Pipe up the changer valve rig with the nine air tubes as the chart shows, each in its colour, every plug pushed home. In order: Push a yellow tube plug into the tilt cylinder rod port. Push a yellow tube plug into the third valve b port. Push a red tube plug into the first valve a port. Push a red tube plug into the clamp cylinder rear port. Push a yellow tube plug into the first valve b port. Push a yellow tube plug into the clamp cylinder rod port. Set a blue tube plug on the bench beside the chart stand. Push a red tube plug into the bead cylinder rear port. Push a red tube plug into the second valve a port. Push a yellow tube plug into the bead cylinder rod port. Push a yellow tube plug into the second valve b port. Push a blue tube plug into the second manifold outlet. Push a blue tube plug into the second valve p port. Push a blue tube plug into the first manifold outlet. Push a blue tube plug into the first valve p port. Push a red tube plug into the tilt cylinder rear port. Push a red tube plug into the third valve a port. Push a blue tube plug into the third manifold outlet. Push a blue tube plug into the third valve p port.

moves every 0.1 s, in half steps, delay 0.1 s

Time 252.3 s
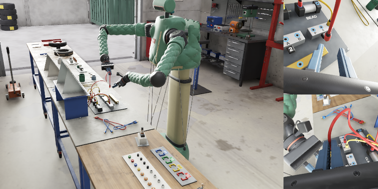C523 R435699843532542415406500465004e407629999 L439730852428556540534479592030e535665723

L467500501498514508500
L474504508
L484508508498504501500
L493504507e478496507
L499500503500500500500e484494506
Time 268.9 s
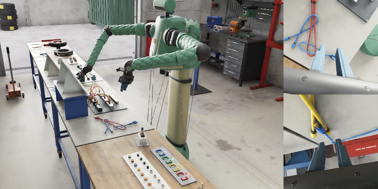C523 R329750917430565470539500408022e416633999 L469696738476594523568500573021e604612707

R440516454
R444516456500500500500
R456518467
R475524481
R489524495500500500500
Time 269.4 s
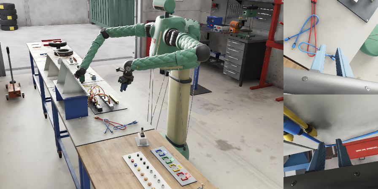C523 R314757906430565470539500408022e407639999 L469696738476594523568500573021e604612707

R496520505
R494510516
R494504523
R495498528
R497498531
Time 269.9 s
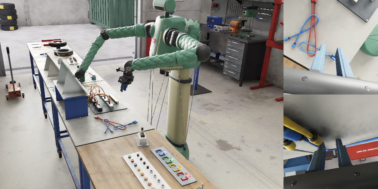C523 R313760909430565470539500408022e408641999 L469696738476594523568500573021e605612707

R510498525
R523498520
R533498517
R536498517
R535498513
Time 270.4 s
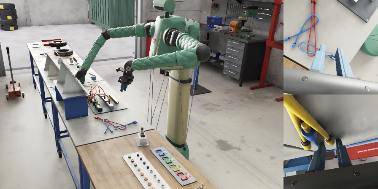C523 R317760914430565470539500408022e410641999 L469696738476594523568500573021e605612707

R529498514
R517498508
R507498503
hold
R501498502500500500478
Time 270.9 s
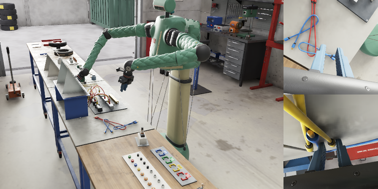C523 R321760916430565470539500408022e412641999 L469696738476594523568500573021e604612707

hold
hold
hold
hold
hold
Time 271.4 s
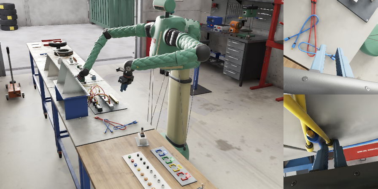C523 R321760916430565470539500408011e412641999 L469696738476594523568500573021e604612707

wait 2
R513478498501500497500
R525456495501500494500
R536434493504500492500
R542428491505504489500
R544428483507510481500e489448491
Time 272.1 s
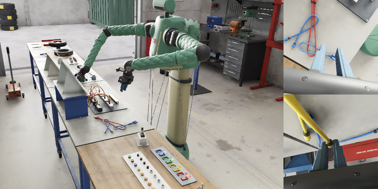C523 R328749914433569472538500408011e413631999 L469696738476594523568500573021e605612707

R546434479510518472500e486456483
R548444475511524463500e480462470
R550450471513530458500e473460453 Le482496498
R553448467510532454500
R553446464508534454500
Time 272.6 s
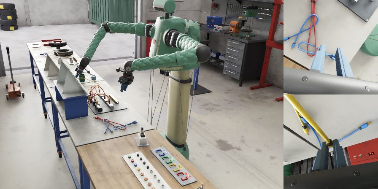C523 R340735907454588491518500402011e409619999 L469695738476594523568500573021e604611707

R557452466505534451500
R556450465502534453500
R558452468499534452500
R558454471496534455500e484492462
R560458471493536454500
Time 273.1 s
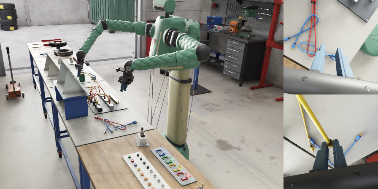C523 R354723899492600501488500401011e406614999 L469696738476594523568500573021e604612707

R560460471490536453500
R560460471487536456500
R559462473485536457500
R555472468484538462500e498524497
R548486460482542466500e498524497
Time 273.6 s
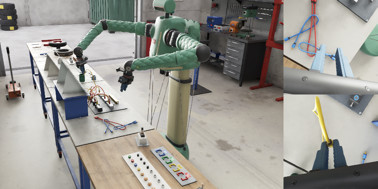C523 R369714891527595487457500410011e406616999 L469696738476594523568500573021e605612707

R539508450482546473500e496534491
R531528443484548480500e492544481
R525540437486552483500e492542477
R522546437487554487500e493540478 Le482498498
R520546436484554491500e493540478
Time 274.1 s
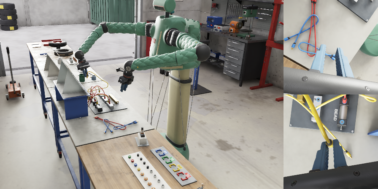C523 R376720877533587464426501433011e406622999 L469696738476594523568500573021e604611707

R520550436483554492500e494544480
R516542438483552492500e493538476
R516548446484548494500e492532474
R513552458486538497500e490532468
R507556471490528499500e490530468
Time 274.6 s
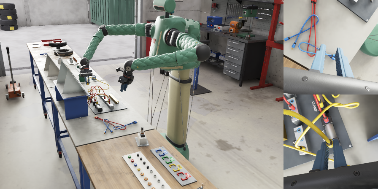C523 R380733861517579441404500472011e405629999 L469696738476594523568500573021e604611707

R503548486494514499500
R502540496
R502522503
hold
hold
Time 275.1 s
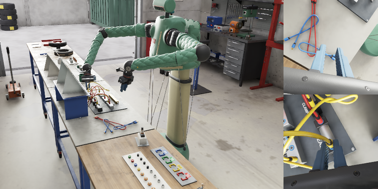C523 R381743858513576437402500481011e405636998 L469696738476594523568500573021e604611707

hold
hold
R501498502
hold
hold
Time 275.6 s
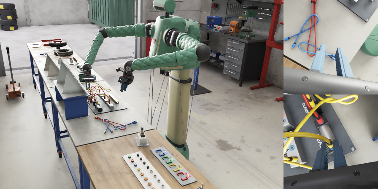C523 R381743858513577437402500481011e405636998 L469696738476594523568500573021e604611707

hold
hold
R502504503500502500500
R502512503
R502514503
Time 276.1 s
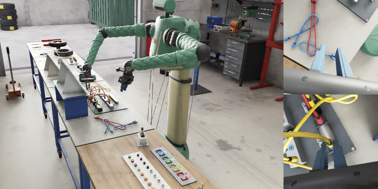C523 R381744858512577437402500481011e404636998 L469696738476594523568500573021e604611707

R502510503
R501510502501500502500
R501512502
R501508502
hold
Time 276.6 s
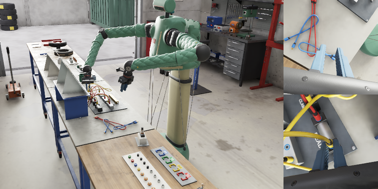C523 R381748858512577437402500481011e404638997 L469696738476594523568500573021e604611707

hold
R502510503e496512483
R502522503e495518479
R502534503503500501500
R503542501506500501500
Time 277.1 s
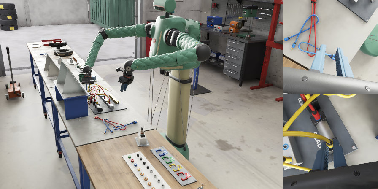C523 R381749858512576436402499481011e404639996 L470696738476594523568500573021e604611707

R503542501
R503536501
R502522503504500499500
R502508503502500499500
R502502503
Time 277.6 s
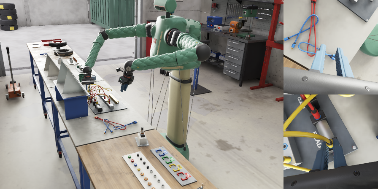C523 R381749858512577437402500481011e404640996 L469697738476594523568500573021e603611707

R502498503500500500500
hold
hold
hold
hold
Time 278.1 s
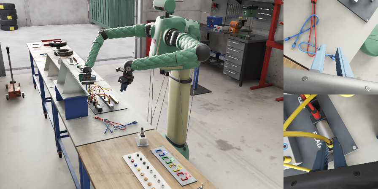C523 R381749858512577437402500481011e404639996 L469696738476594523568500573021e604611707

R502498503500500500510
R502498503500500500508
hold
hold
hold
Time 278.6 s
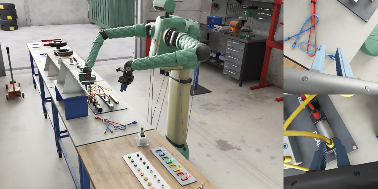C523 R381749858512577437402500481019e405639996 L469696738476594523568500573021e604611707

R503494501
R502488496e493498483
R503484493
R503486493
R503492498
hold
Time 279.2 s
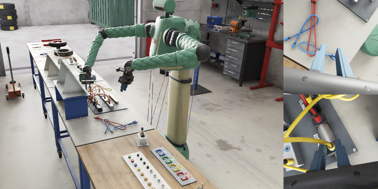C523 R381747857512577437402500481019e404637995 L469696738476594523568500573021e604611707

hold
R502496503498502501481
hold
R501498502500500500500
hold
hold
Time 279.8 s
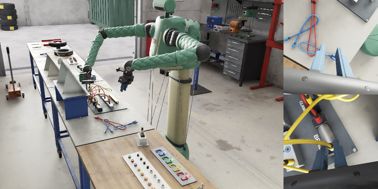C523 R381747857512577437402500481012e404637995 L469696738476594523568500573021e604611707

hold
R502502499
R502508499
R501524497503500501500
R501540497504500502500
R502540496
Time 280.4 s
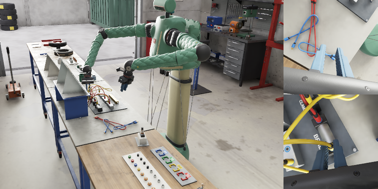C523 R381748857512577437402500481012e404638994 L470696739476594523568500573021e604611707

R502536499
R502520499503500498500e495508482
R503504501501500497500e496498491
R503498501e496498491
R503496501e498502494
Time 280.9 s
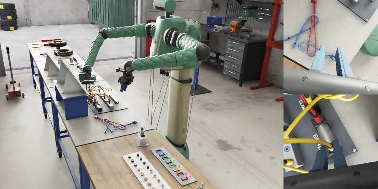C523 R381748857512576437402500481011e404638995 L469697738476594523568500573021e603611707

R503494501
hold
hold
hold
hold
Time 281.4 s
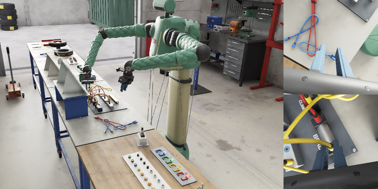C523 R381748857512577437402500481011e404637995 L469696738476594523568500573021e604612707

R502494499498500501510
hold
hold
R502498503
hold
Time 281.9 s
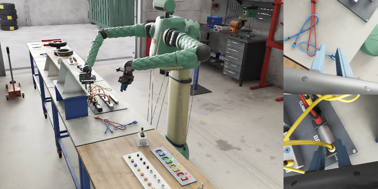C523 R381747856512577437402499481021e404637995 L469696738476594523568500573021e605611707

R502496506
R499486510
R497470521
R495452532
R494432545e512472540
